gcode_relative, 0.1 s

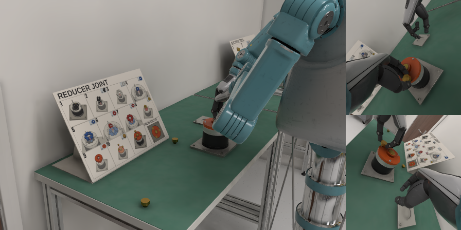R 490 -80 104, 0 0 -100, 26 97 0, 10, tips 16 29 124, 15 65 126, 7 43 74. L 367 75 120, 0 1 -100, -100 4 0, 17, tips 15 -30 124, 24 -63 125, 6 -62 124. Base. Camera -363 1022 589, 68 -64 -36, -68 -73 3

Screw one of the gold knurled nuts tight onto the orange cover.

T1 G91 G1 X0.0 Y0.0 Z0.0 A0.0 B0.0 C0.0 S10.6
T2 G91 G1 X0.0 Y0.0 Z0.0 A0.3 B0.4 C-10.9 S2.9
